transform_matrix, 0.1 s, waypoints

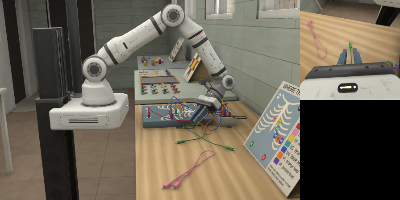R 485 -76 890, -63 -45 -63, -54 84 -5, 20. Base. Camera 410 -1461 1312, -8 97 -23, 100 7 -3
matrix: -0.551 -0.544 -0.633 0.485 -0.316 0.838 -0.445 -0.076 0.773 -0.045 -0.633 0.890; gripper: 0.020
base: 0.000 0.000 0.000

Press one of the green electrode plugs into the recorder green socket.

matrix: -0.529 -0.545 -0.650 0.481 -0.333 0.839 -0.431 -0.082 0.780 -0.012 -0.625 0.856
